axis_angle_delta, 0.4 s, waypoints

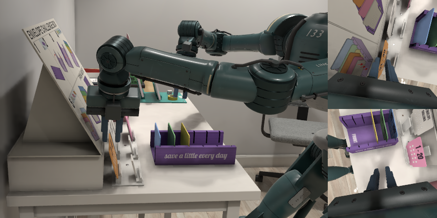R 416 -163 135, 15 35 -92, 99 0 16, 18. L 629 152 111, 4 -33 -94, -100 -1 -4, 18. Base. Camera 630 999 414, -13 -95 -27, -99 13 4

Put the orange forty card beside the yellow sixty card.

right position: 0.0 0.0 0.0
left position: -1.6 0.0 -2.6
base: 0.0 0.0 0.0
